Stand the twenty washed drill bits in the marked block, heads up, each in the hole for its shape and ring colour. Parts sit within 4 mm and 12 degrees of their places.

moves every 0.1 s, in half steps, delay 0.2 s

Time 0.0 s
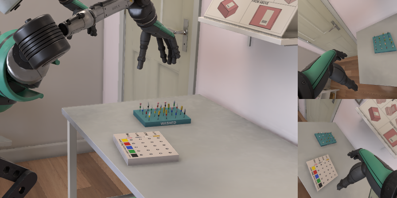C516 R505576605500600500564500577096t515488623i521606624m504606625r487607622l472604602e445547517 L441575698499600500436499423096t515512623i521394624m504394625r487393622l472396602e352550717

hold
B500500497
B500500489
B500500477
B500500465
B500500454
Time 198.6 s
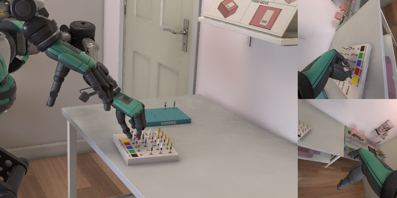C516 R467576504500600500600500509096t515488623i521606624m504606625r487607622l472604602e363547486 L493636614519597514412510547005t515468625i516440625m506456574r490460566l478461559e440575701

L525470583500506500500
L528490601502508502500
L531498604502510502500
L531500604502510502500
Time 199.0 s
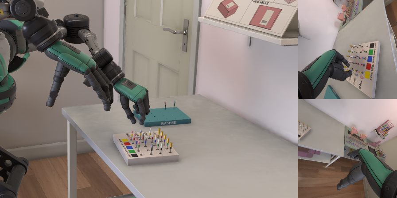C516 R467576504500600500600500509096t515488623i521606624m504606625r487607622l472604602e362547486 L496628627519597515414510550005t515468625i516439626m506456574r490460566l478461559e430571712

L531500604504510499500e442500541
L531500604504510499500e447498534
L530498602502512502500e454502526
L530498602502512502500e459504521
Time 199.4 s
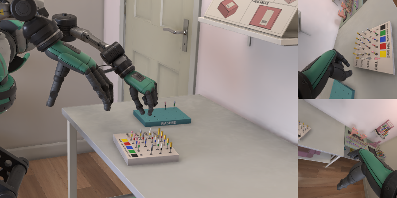C516 R467576504500600500600500509096t515488623i521606624m504606625r487607622l472604602e363547486 L503628649520597515418508556005t515468625i516439626m506456574r490460566l478461559e418572721

L530500602504512499500e468506516
L529500605504512499500e472506513
L531500604502510502500e479508510
L531498604502510502500e490504504
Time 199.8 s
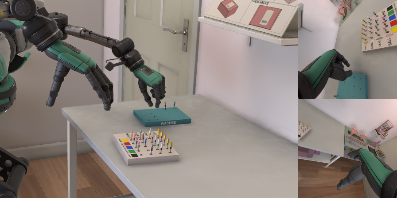C516 R467576504500600500600500509096t515488623i521606624m504606625r487607622l472604602e363547486 L509628670521597515423507563005t515468625i516439626m506456574r490460566l478461559e410573724

L530500602504510501500
L527502597504508499500
L523512585502506500500
L520516566502506500500
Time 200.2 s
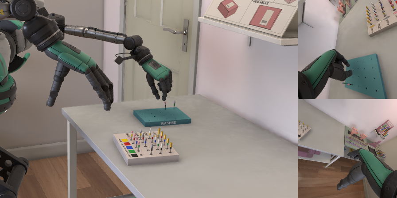C516 R467576504500600500600500509096t515488623i521606624m504606625r487607622l472604602e362547486 L515628692520597515427505568005t515468625i516439626m506456574r490460566l478461559e409574725

L513520538
L505518515
L501510504
hold
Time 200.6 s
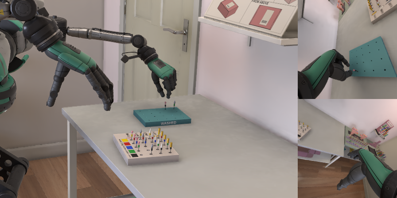C516 R467576504500600500600500509096t515488623i521606624m504606625r487607622l472604602e362547486 L519631704521597515429504571005t515468625i516439626m506456574r490460566l478461559e411576724

hold
hold
hold
L498506498506500497500
L497514496510500496500
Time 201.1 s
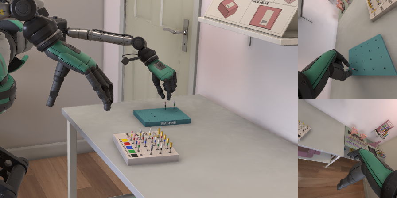C516 R467576504500600500600500509096t515488623i521606624m504606625r487607622l472604602e362547486 L519632704521597515429504571005t515468625i516439626m506456574r490460566l478461559e411576724

L499526496508500497500
L500532500
L501532504
L501522504
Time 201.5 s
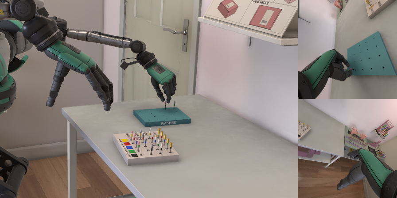C516 R467576504500600500600500509096t515488623i521606624m504606625r487607622l472604602e362547486 L518637704523595520429503571005t515468625i516439626m506456574r490460566l478461559e411577724

L500510500
hold
L500500500
hold
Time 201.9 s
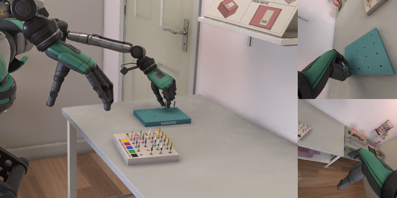C516 R467576504500600500600500509096t515488623i521606624m504606625r487607622l472604602e362547486 L519640704523595520429503571005t515468625i516439626m506456574r490460566l478461559e411578724

Lt500496500i500503500
Lt500494500i500505500
Lt500494500
Lt500494500i501506500
Li501505500
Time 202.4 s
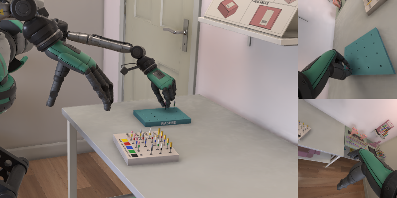C516 R467576504500600500600500509096t515488623i521606624m504606625r487607622l472604602e362547486 L519640704523595520429503571000t515464625i516443626m506456574r490460566l478461559e411578724

Lt500497499
Li500501499m500500499
Lt501497499r500500499l501500499
hold
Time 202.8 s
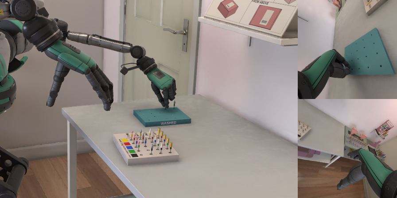C516 R467576504500600500600500509096t515488623i521606624m504606625r487607622l472604602e362547486 L519640704523595520429503571000t514462625i516446626m506457574r490460566l478461559e411578724

Lm500500499
hold
L500498500498500500500
L500494502490500502500
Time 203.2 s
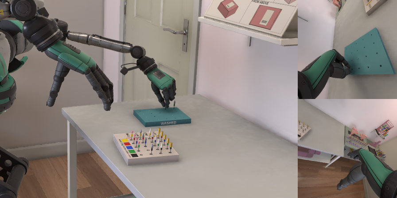C516 R467576504500600500600500509096t515488623i521606624m504606625r487607622l472604602e362547486 L519640704523595520429503571000t515461625i516445626m506456573r490460565l479461558e411578724

L501488504484500501500
L501478504488500500500e498492500
L498466500
L498444486t500498499
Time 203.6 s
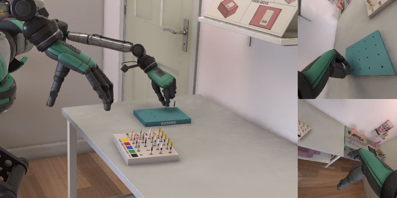C516 R467576504500600500600500509096t515488623i521606624m504606625r487607622l472604602e362547486 L519639705523597513429507570000t515461625i516444626m506456573r490460565l479461558e411579724

L492436469500498500500
L489444439500496500500
L484466411500494502500
L481486394498494502500
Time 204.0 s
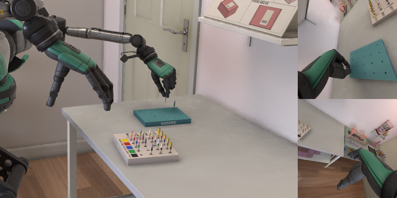C516 R467576504500600500600500509096t515488623i521606624m504606625r487607622l472604602e362547486 L518626698523597512428508569000t515461625i516444626m506456573r490460565l479461558e409575725

L481496390498492500500e513484494
L481498390498492500500
L479498392498492500500
L479500392498492500500
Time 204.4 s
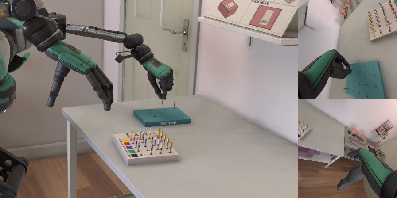C516 R467576504500600500600500509096t515488623i521606624m504606625r487607622l472604602e362547486 L514625676521597513425508565000t515461625i516444626m506456573r490460565l479461558e412572723

L479500392500490500500
L481500390498490500500e548486471
L481500390498490500500e553484464
L481500392498490500500e557490457
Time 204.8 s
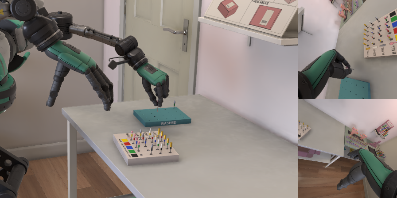C516 R467576504500600500600500509096t515488623i521606624m504606625r487607622l472604602e362547486 L510625653520597514421508560000t515461625i516444626m506456573r490460565l479461558e420570719

L481496392498492500500e558488451
L479500392498492500500
L479498390500492500500
L479500390500490500500
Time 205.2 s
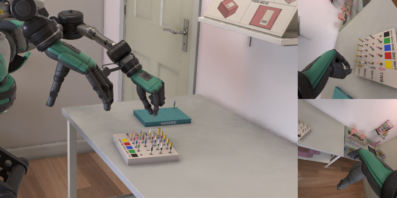C516 R467576504500600500600500509096t515488623i521606624m504606625r487607622l472604602e362547486 L506624631519597514417508555000t515461625i516444626m506456573r490460565l479461558e432568709

L481500390498492500500e558492423
L479502392498492500500e554490413
L480508396500494500500
L482524410500494498500
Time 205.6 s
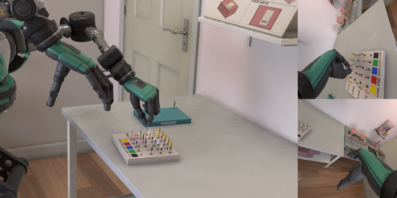C516 R467576504500600500600500509096t515488623i521606624m504606625r487607622l472604602e363547486 L502625608518597515414508550000t515461625i516444626m506456573r490460565l479461558e444566693

L488540429
L493542461498498500500
L498536486
L500520498
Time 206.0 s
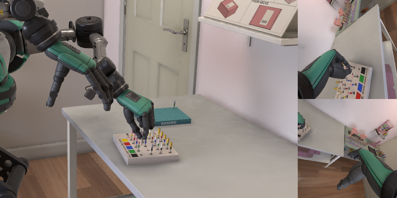C516 R467576504500600500600500509096t515488623i521606624m504606625r487607622l472604602e363547486 L499631593518597516412508547000t515461625i516444626m506456573r490460565l479461558e451570679

hold
hold
hold
hold
hold
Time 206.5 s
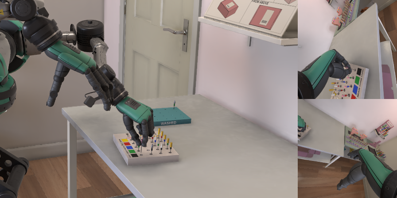C516 R467576504500600500600500509096t515488623i521606624m504606625r487607622l472604602e362547486 L499634593518597515412509547000t515461625i516444626m506456573r490460565l479461558e451572679

hold
L498500502
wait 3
L498504502497498496500e499496504
L498510502497498494500
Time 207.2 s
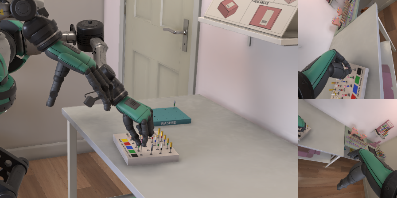C516 R467576504500600500600500509096t515488623i521606624m504606625r487607622l472604602e363547486 L499634593518597515412509547000t515461625i516444626m506456573r490460565l479461558e451572679

L498512502497500496500
L500512502
L500514502
L500516500
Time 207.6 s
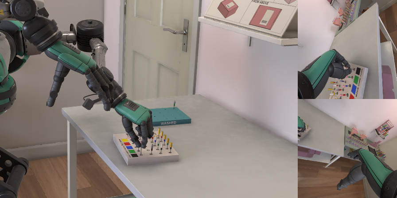C516 R467576504500600500600500509096t515488623i521606624m504606625r487607622l472604602e363547486 L499636593520597514412512546000t515461625i516444626m506456573r490460565l479461558e451572680

hold
L500504500
hold
hold
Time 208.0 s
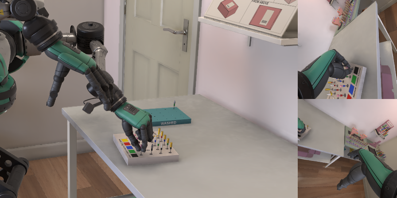C516 R467576504500600500600500509096t515488623i521606624m504606625r487607622l472604602e363547486 L499639593520597514412512547000t515461625i516444626m506456573r490460565l479461558e451574680

hold
Lt500499500i500501500
Lt500501500i500499500
Lt500502500i500499500
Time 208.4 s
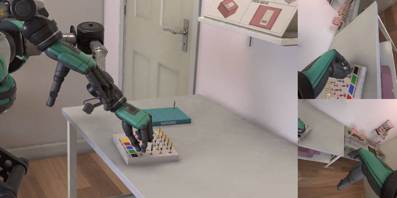C516 R467576504500600500600500509096t515488623i521606624m504606625r487607622l472604602e363547486 L499639593520597514412512547000t515461625i516444626m506456573r490460565l479461558e451574680

Lt500502500i500498500
Lt500503500i499497500
Lt500505500i499495500m500500501
Lr500500501l500500501
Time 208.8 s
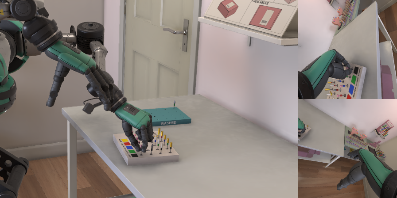C516 R467576504500600500600500509096t515488623i521606624m504606625r487607622l472604602e363547486 L499639593520597514412512547000t515463625i516443626m506456573r490460565l479461558e451574680

Lm500500501
Li500499500m500500501
L500496500
L500482500
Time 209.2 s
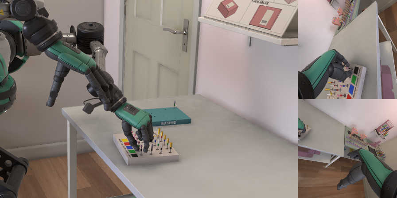C516 R467576504500600500600500509096t515488623i521606624m504606625r487607622l472604602e363547486 L499639593520597514412512547005t515468625i515439626m506456574r490460566l479461559e451574680

L501466504
L504450522
L510444543e481468542
L517460572500502502500e470474562
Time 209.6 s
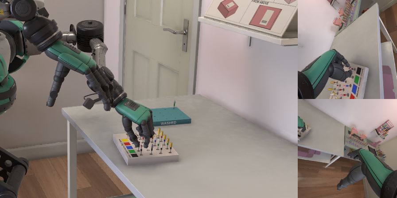C516 R467576504500600500600500509096t515488623i521606624m504606625r487607622l472604602e363547486 L499633595520597514412512546005t515468625i516439626m506456574r490460566l479461559e450571682

L525482593e462488574
L527496605501504504500e455498579
L529498607e452498573
L529500607502504502500
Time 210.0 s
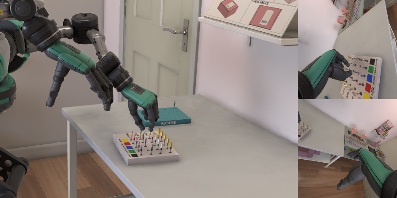C516 R467576504500600500600500509096t515488623i521606624m504606625r487607622l472604602e363547486 L504627612519597514413510548005t515468625i516439626m506456574r490460566l479461559e443568696

L527500607503504504500
L527500607
L529500605501504504500
L529500605501504504500e454502541
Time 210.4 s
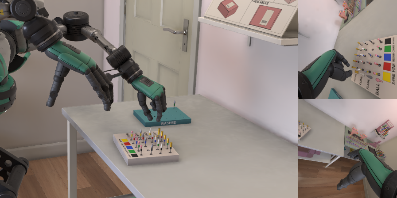C516 R467576504500600500600500509096t515488623i521606624m504606625r487607622l472604602e363547486 L509627635518597514414508550005t515468625i516439626m506456574r490460566l479461559e432569709

L529498605501504504500e459502534
L527498607503504504500e462504529
L527498607e466502524
L527498605502502502500
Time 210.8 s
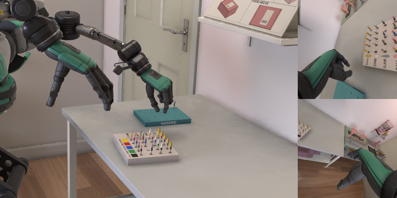C516 R467576504500600500600500509096t515488623i521606624m504606625r487607622l472604602e363547486 L515628657515598514415505553005t515468625i516439626m506456574r490460566l479461559e423570717

L527500605501504504500
L527502605501504504500
L529500605502504502500
L527500605502504502500
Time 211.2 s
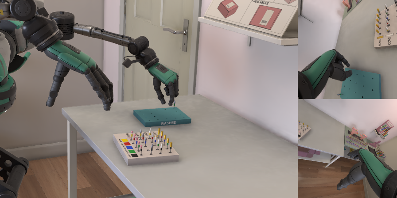C516 R467576504500600500600500509096t515488623i521606624m504606625r487607622l472604602e362547486 L520627679513598514416504555005t515468625i516439626m506456574r490460566l479461559e419571720

L526500603
L525506595500502502500e511506494
L520514582e517504491
L516518554502502502500
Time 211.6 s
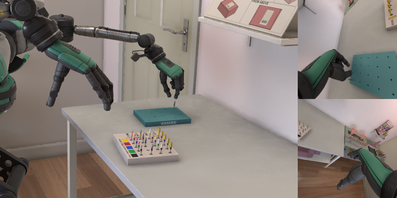C516 R467576504500600500600500509096t515488623i521606624m504606625r487607622l472604602e363547486 L526628700512598514418502557005t515468625i516439626m506456574r490460566l479461559e419574720

L507522527
L502514510
L500504502
hold
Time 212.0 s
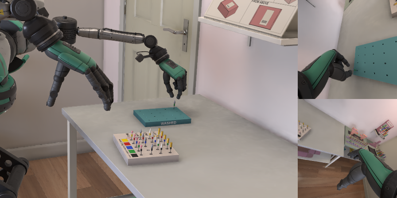C516 R467576504500600500600500509096t515488623i521606624m504606625r487607622l472604602e363547486 L528632708511598515418501557005t515468625i516439626m506456574r490460566l479461559e421575718

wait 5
L500498498
hold
hold
L500500500
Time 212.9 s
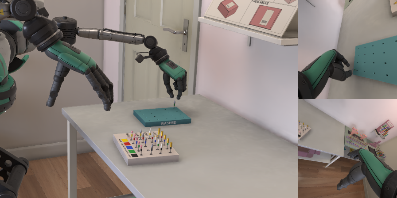C516 R467576504500600500600500509096t515488623i521606624m504606625r487607622l472604602e363547486 L528632707511598515418501557005t515468625i516439626m506456574r490460566l479461559e421575718

L500504500
L500520500
L500534500502500502500
L500536500
L500524500
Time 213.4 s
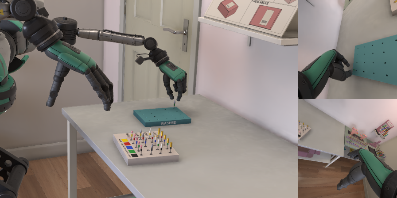C516 R467576504500600500600500509096t515488623i521606624m504606625r487607622l472604602e363547486 L528636707511598515418500557005t515468625i516439626m506456574r490460566l479461559e422577718

hold
L498502500
hold
hold
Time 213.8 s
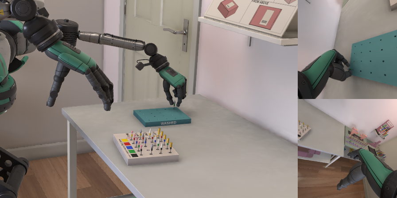C516 R467576504500600500600500509096t515488623i521606624m504606625r487607622l472604602e363547486 L528639707511598516418500557005t515468625i516439626m506456574r490460566l479461559e422578718

Lt500496500i500504500
Lt500494500i500506500
Li501506500
Lt500494500i501507500
Lt501499499
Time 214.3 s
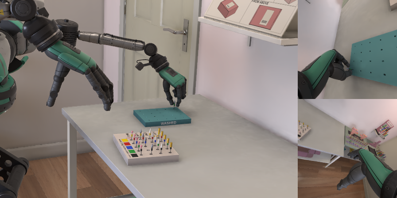C516 R467576504500600500600500509096t515488623i521606624m504606625r487607622l472604602e363547486 L528639707511598516418500557000t515464625i516443626m506456574r490460566l479461559e422578718

Lt500499499i500502499m500500499
Lr500499499l500500499
Lm500500498
hold
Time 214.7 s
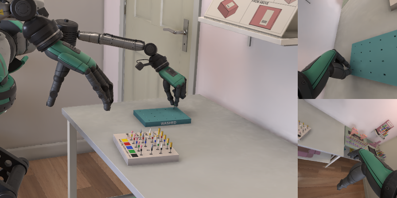C516 R467576504500600500600500509096t515488623i521606624m504606625r487607622l472604602e363547486 L528639707511598516418500557000t515463624i516446626m506456574r490460566l479461559e422578718

L500498500500500498500
L496496503496500490500
L492490503493500485500
L492478503494500489500
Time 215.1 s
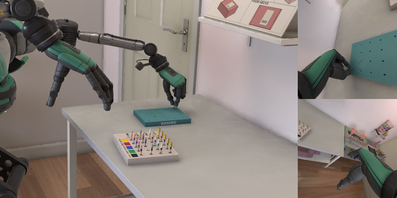C516 R467576504500600500600500509096t515488623i521606624m504606625r487607622l472604602e363547486 L528639707512598516418501557000t515463624i516446626m506456572r490459565l479461558e421578719

L496464499
L497442482
L493430461500498500500
L484444432e489474506
